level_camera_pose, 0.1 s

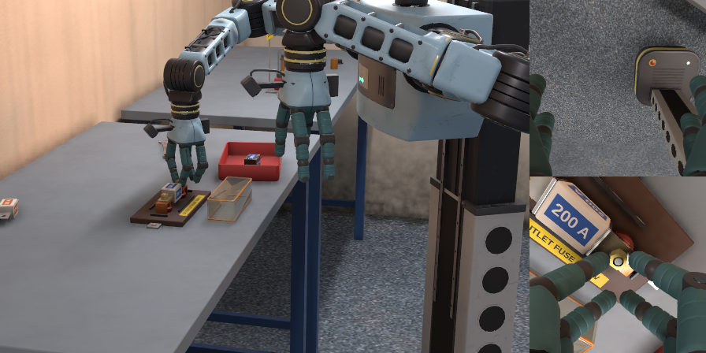R -164 563 1790, 0 100 0, -51 0 86, 14, tips 18 -14 130, 19 16 131, -19 9 128, -19 -9 129. L 57 360 1235, 0 100 0, -24 0 97, 112, tips 19 66 131, 19 -66 131, -19 -66 131, -19 66 131. Base. Camera 1466, 0 30 95, 100 0 0
R459641697500600500449500586014t500500500i500500500m500500500r500500500 L514590559500600500476500597112t500500500i500500500m500500500r500500500 B500500500

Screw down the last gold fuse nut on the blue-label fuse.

R457641699500600500407500538014t500498500i500498500m500501500r500498500
